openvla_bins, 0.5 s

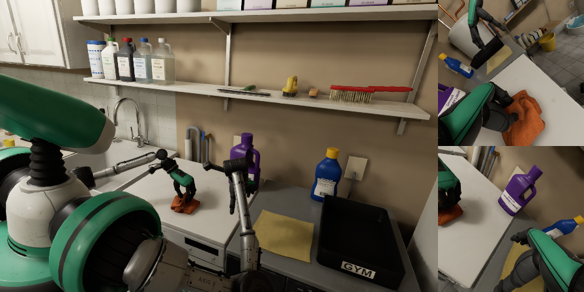R 67 206 881, -3 93 37, 36 -33 87, 96, tips 15 -13 123, 21 102 126, 4 107 125, -12 107 122, -28 104 102. L -153 237 1064, 4 93 36, -92 -11 39, 7, tips 16 -36 124, 21 -59 126, 4 -58 126, -14 -60 124, -31 -61 112. Base. Camera 1510, 3 -93 -37

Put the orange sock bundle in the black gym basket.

128 128 128 128 128 128 255 128 128 128 128 128 128 128 128 128 128 128 128 128 128 128 141 129 121 120 136 112 162 127 144 128 128 116 127 128 115 128 129 121 126 131 118 126 128 128 128
